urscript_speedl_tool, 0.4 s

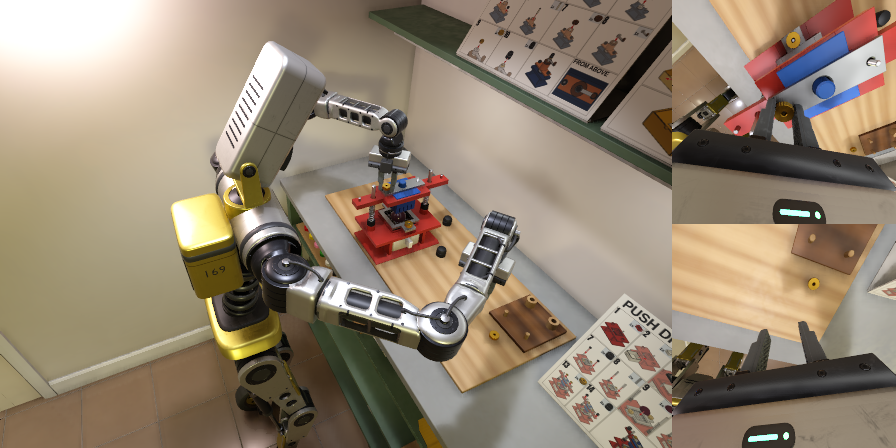R 351 802 661, 0 100 0, 81 0 -59, 40. L 153 739 1004, 0 100 1, 94 0 -33, 24. Base. Camera 987, 0 66 75, 100 0 0

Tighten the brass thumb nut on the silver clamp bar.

speedl(in_tool([0.000, 0.000, 0.000, 0.00, 0.00, 0.00]), a=5) # right
rq_move(162) # right
speedl(in_tool([0.000, 0.000, 0.000, 0.00, -0.02, 2.21]), a=5) # left
rq_move(255) # left
set_base([0.000, 0.000, 0.000])
